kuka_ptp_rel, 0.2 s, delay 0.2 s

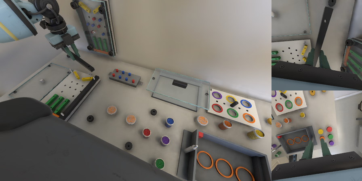R joints 132 79 -75 128 106 -107 51, 372 -366 182, 0 0 -100, 0 -100 0, 26. L joints 121 73 -83 92 -88 93 92, 509 485 94, 3 -5 -100, 96 -28 5, 17. Torso joints 317. Base. Camera 210 30 429, 55 24 -80, 40 -91 0

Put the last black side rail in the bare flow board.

L: PTP_REL {A1 -0.68, A2 3.05, A3 0.68, A4 4.04, A5 0.18, A6 0.58, A7 -10.20}
L: GRIP(9.5)
